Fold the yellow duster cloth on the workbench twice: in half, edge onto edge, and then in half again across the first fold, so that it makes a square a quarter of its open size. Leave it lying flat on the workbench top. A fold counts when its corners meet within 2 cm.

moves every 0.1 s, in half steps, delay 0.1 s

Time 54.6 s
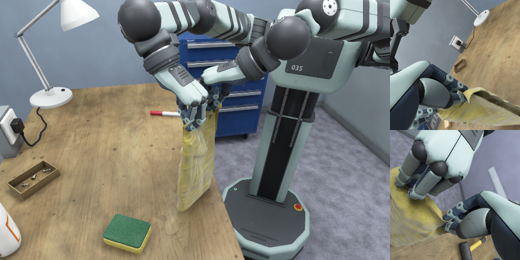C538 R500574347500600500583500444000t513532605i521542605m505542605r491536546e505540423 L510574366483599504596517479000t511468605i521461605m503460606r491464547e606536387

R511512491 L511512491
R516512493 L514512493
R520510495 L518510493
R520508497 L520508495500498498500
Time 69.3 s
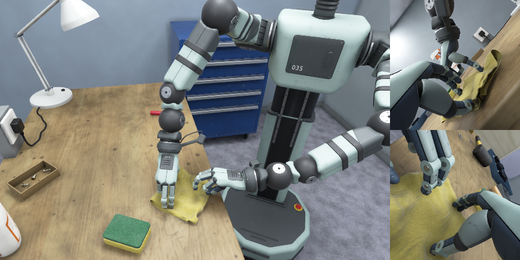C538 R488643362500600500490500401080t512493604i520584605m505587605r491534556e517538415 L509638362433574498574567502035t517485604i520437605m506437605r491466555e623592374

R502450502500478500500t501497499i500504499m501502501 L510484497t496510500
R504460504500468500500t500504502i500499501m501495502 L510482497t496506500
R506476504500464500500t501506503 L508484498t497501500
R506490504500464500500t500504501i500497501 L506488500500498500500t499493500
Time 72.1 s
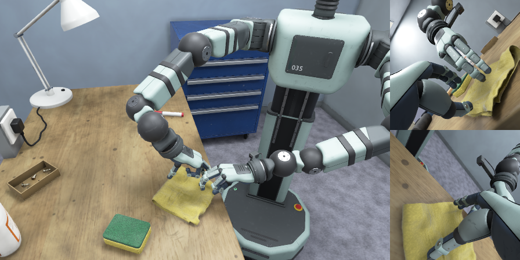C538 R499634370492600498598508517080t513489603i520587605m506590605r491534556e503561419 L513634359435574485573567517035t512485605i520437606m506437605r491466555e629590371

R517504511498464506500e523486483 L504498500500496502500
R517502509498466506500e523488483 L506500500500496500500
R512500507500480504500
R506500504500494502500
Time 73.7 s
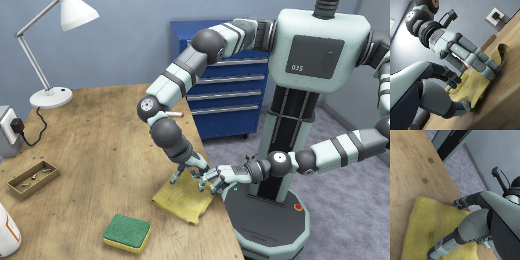C538 R499640372484599493589517541080t513489603i520588605m506590605r491534556e511557413 L513639362435574483572567519034t513483604i520437606m506437605r491466555e628594373

L504506502t500503500
R502498500
Lt500505501
Lt500506501
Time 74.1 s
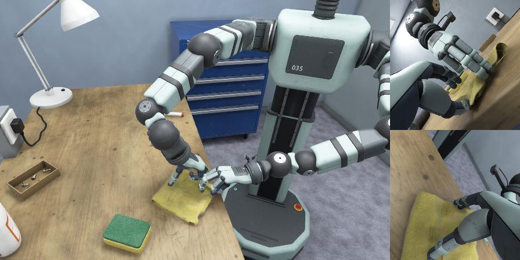C538 R499639371484599493589517541080t513489603i520588605m506590605r491534556e508560414 L513639362435574483572567519032t513481604i520437606m506437605r491466555e628595373

Lt500507501
Lt500508501
R504500504
Lt500509501
Lt500509501
Lt500510501
Lt500510501
Lt500511501
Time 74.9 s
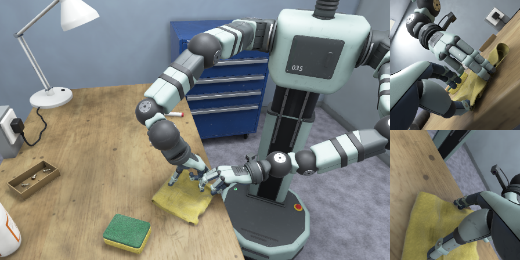C538 R499640371484599493589517541080t513489603i520588605m506590605r491534556e509560414 L513639362435574483571567519033t513482604i520437606m506437605r491466555e628595373

R502494502
R502490502
R502488502 Lt500511500
Lt500512500
hold
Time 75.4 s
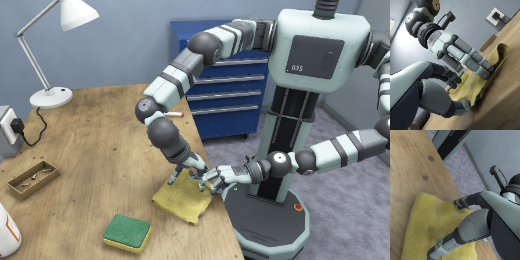C538 R498638371484599493589517541080t513489603i520588605m506590605r491534556e508559414 L513639362435574483571567519034t513483605i520437606m506437605r491466555e628594373

R504500502
hold
L504508502t500512501
R502500502
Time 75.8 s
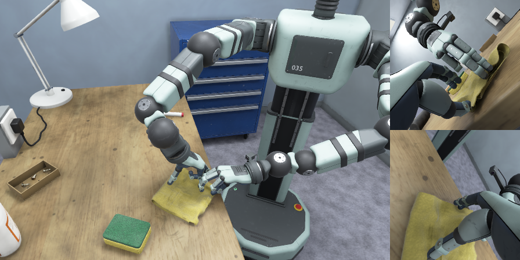C538 R498638371484599493589517541080t513489603i520588605m506590605r491534556e508559414 L513639362435574483571567519034t513483604i520437606m506437605r491466555e628594373

R500506500 Lt500513501
R500510500 Lt500513500
R500512500
R502512502
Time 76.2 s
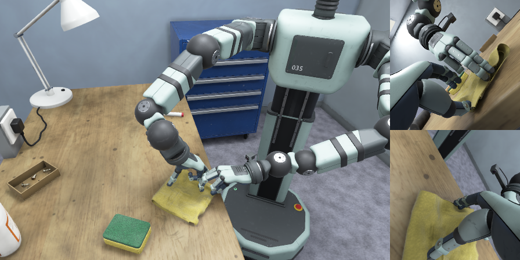C538 R498639370484599493589517541080t513489603i520588605m506590605r491534556e508561415 L513639362435574483571567519034t513483605i520437606m506437605r491466555e628594373

R504512504 Lt500513500
R506510502 Lt500514500
L504510506
R506508500 L502510508
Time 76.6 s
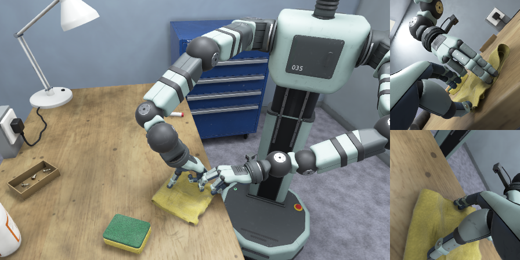C538 R498641370485599492589517541080t513489603i520588605m506588605r491534556e507563415 L513638362435574483571568519035t512484604i520437606m506437605r491466555e628594373

R506508498m499502500 L502510508
R508508496m498503500 L501510510t502513500
R508508496m498504500 L501510510
L499510512t503513501
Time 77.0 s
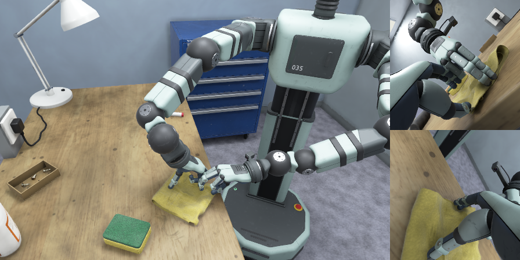C538 R499641370485599493589516542080t513489603i520588605m507587605r491534556e508563415 L512638363435574482571568519035t511485604i519437606m506437605r491466555e628595374

Rm497505501
R506506498r501500500 Lt504513501
Rm497505501 Li502499499
Rm498505500 Lt505512500
Rm498505500 Lt505512500
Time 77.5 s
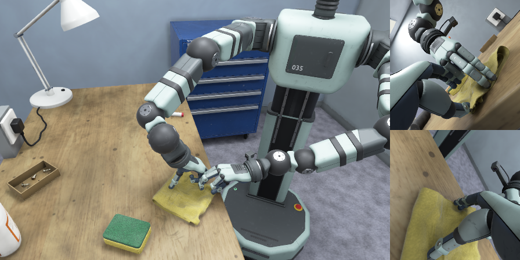C538 R499641370486599492589516542080t513489603i520588605m505589606r492534555e508563415 L513638363435574482571568519035t511485605i519438605m506437605r491466555e628595374

Rm499505500 Lt505512500i502498500
R506506496m499505500 L501508512t505512500
L501506516
L501506518i502498501
Rr499500500 L501506520
R508506496 L501506522
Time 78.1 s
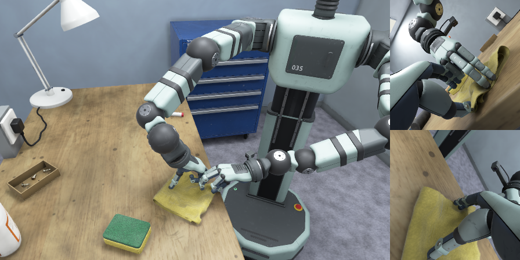C538 R499641370486599492589516542080t513489603i520588605m505590606r492534555e508563415 L513638364435574482571567520036t514486604i520437605m506437605r491466555e628594373

L501506522
Rm500504499 Lt501510501
Rr501499500
Lt501509501
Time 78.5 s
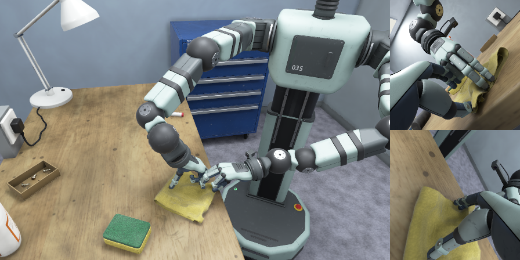C538 R499641370486599492589516542080t513489603i520588605m504590605r491534556e508563415 L513638364435574482571567521037t514486605i519437606m506437605r491466555e628595373

Rm501503500 Lt500509500
Li503499499
R506504498496502502500 L497506516498498500500i504499499
R504504502488502497500 L499506514498492500500t499509500
R504504506484502495500m501502500r501500499e510472495 L499506510498486498500
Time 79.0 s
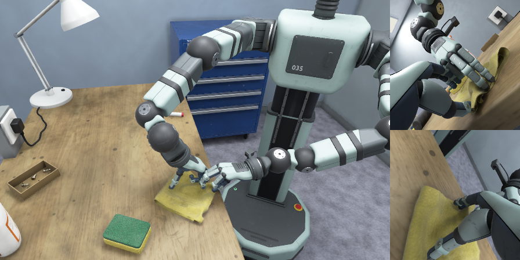C538 R499641370488599489589516542080t513489603i520588605m505591605r491533556e508562415 L513638365435574480570568522036t514486605i520437605m506437605r491466555e628595373

R502504508482502495500 L502506508498484498500
R500502508480502495500m500502500r501501500 L506502504500480498500t500508500
R499502510480502495500i500502499m500501500r500501500e502476502 L506496500500476500500t500507500i501500501e491516512
R500502508486502497500i500502499e500482502 L506490500498474500500i498501501
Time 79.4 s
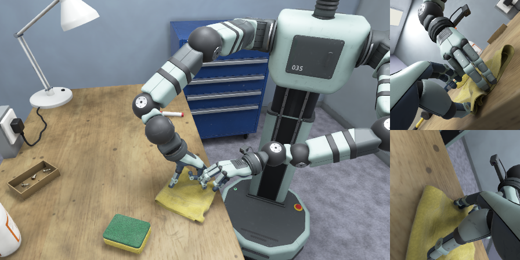C538 R499641371493597475591516539080t513489603i520588605m505592605r492534555e509556414 L514638365439574472567567532039t513487605i523436605m506437605r491466555e627597375

Rm501500500 L506486498498472500500t500504500
Ri501503499m501499500 L506488498500480500500t500502500i497501500
Lt500495500
Ri502503499 L502498500500498500500t500493500
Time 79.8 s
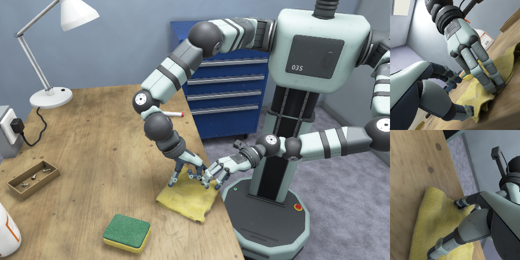C538 R499641371494596471591517537080t513489603i519588605m506592605r492534555e509553415 L515636364445574462561567542043t512492605i520437606m506437605r491466555e625598377

Ri502503499m500498501
hold
R504496506 L504498502
R504488508498500504500m500498500 L504496502500502500500
